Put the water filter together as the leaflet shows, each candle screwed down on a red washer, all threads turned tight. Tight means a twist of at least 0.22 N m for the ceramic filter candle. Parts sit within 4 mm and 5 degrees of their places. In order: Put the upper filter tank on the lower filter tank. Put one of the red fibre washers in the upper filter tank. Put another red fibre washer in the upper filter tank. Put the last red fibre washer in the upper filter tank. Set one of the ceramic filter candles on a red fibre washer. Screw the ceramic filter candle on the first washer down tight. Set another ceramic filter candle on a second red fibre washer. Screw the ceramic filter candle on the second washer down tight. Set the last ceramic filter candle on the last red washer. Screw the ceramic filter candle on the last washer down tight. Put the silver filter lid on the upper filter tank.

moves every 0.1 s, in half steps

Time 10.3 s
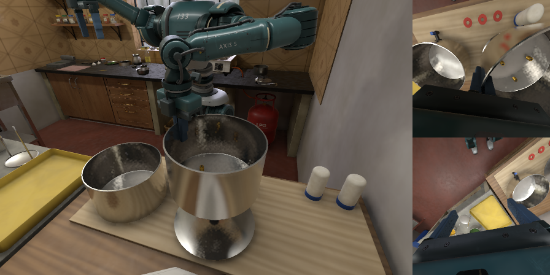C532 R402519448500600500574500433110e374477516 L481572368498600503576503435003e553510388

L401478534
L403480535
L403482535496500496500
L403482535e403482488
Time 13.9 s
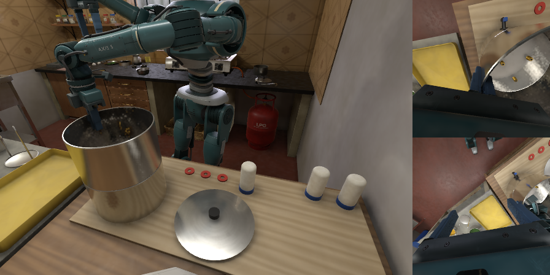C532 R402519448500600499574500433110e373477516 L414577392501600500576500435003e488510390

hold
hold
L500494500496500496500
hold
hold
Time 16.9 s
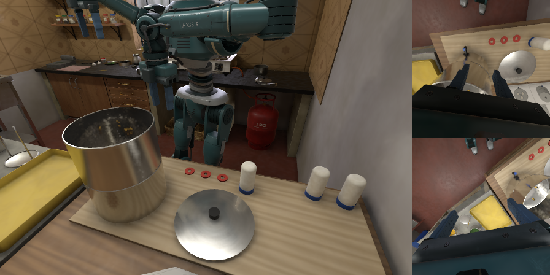C532 R402519448500600499574500433110e373477516 L470565399500600501580501440052e543506385

L574594510501496497500e567536518
L555606508501496497500e542532513
L536614505
L520620504
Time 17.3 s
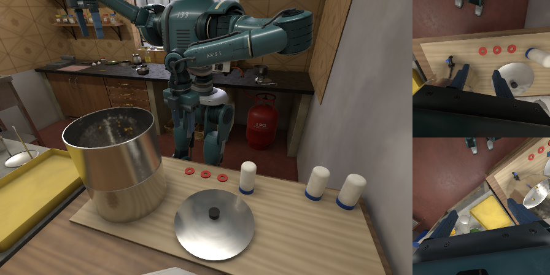C532 R402519448500600499574500433110e373476516 L482587400500600501581500442052e553514388

L509620500
L503612501
L501602502e468532489
L500578500e473522491
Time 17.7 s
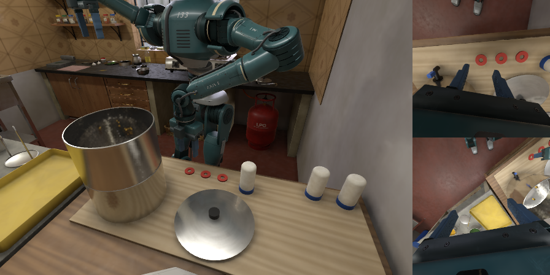C532 R402519448500600499574500433110e373477516 L483612401501600502582500442052e547523386

L499548498498500501500
L500524500
hold
L500502500
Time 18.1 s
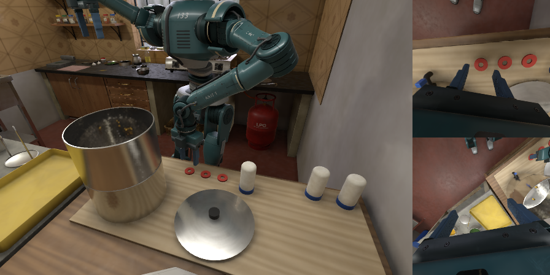C532 R402519448500600499574500433110e373477516 L483619401500600501582500442052e545525385

L500500500
hold
L499506498
L499516498
L498530496
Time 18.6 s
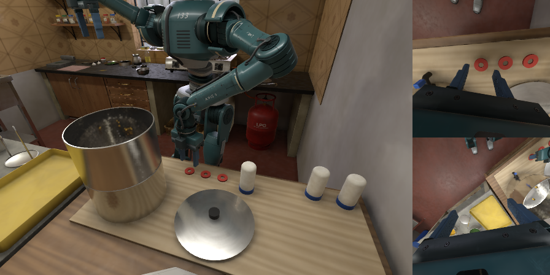C532 R402519448500600499574500433110e373477516 L483621400500600501582500442052e544526385

L500542496
L501540497
L500528500
L500514500
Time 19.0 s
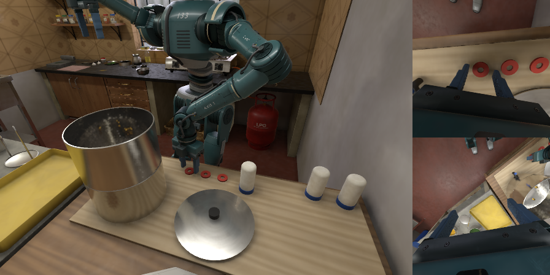C532 R402519448500600499574500433110e373477516 L482628400500600501582500442052e541530385

hold
hold
L500500500
L500502500
L500506500
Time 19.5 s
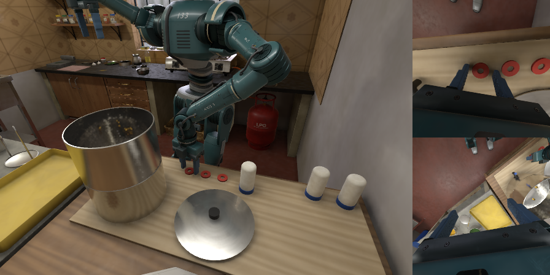C532 R402519448500600499574500433110e373477516 L482629400500600501582500442052e541530385

L500508500
L500508500
L500508500
L500500500
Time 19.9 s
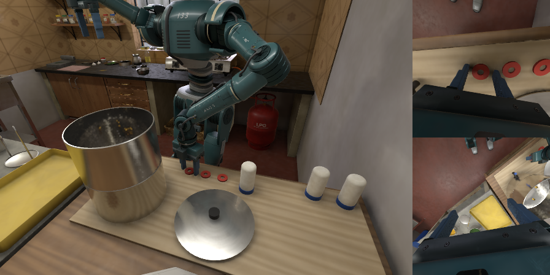C532 R402519448500600499574500433110e373477516 L483631400500600501582501442052e541531385

hold
hold
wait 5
L500498500500500500480
hold
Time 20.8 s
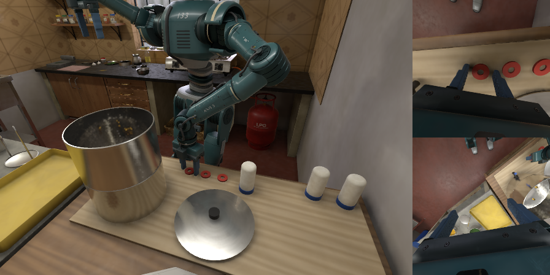C532 R402519448500600499574500433110e373477516 L483630400500600501582500442052e541531385

hold
hold
hold
hold
L500500500500500500495
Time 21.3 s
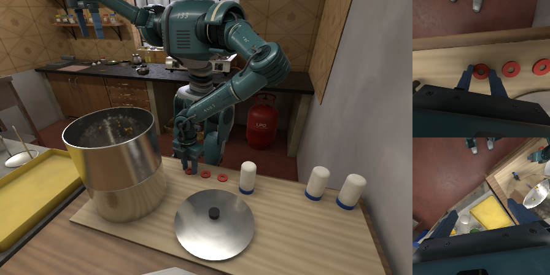C532 R402519448500600499574500433110e373477516 L483630400500600501582500442036e541531385

hold
hold
hold
hold
L500486500
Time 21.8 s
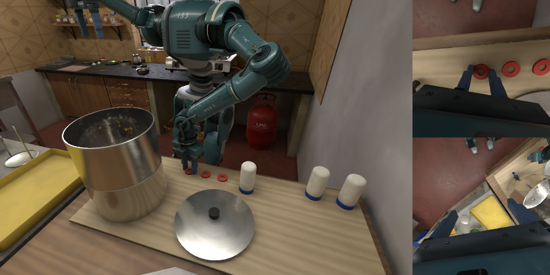C532 R402519448500600499574500433110e373477516 L483630400500600501582500442035e541531385

L500466500
L499436498
L497410499
L497390499500500500500
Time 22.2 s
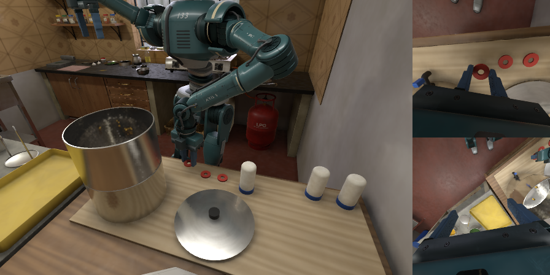C532 R402519448500600499574500433110e373477516 L482617400500600501582501442035e546525386

L497380499500498500500e536454509
L495376498500496500500e529454508
L490374494502494499500e522460509
L486378489502492499500e507460505
